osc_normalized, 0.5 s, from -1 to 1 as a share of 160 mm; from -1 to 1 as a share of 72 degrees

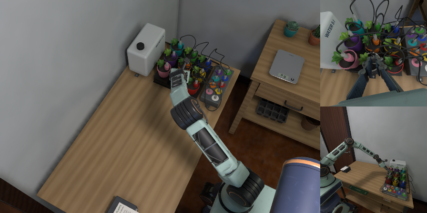R 518 -517 153, 18 -62 -76, -96 -28 0, 12. Base. Camera 179 416 1511, 22 -44 -87, -89 -46 0

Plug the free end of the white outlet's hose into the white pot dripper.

[0.002, -0.004, -0.006, -0.003, -0.002, 0.000, 1.00, 0.000, 0.000, 0.000]
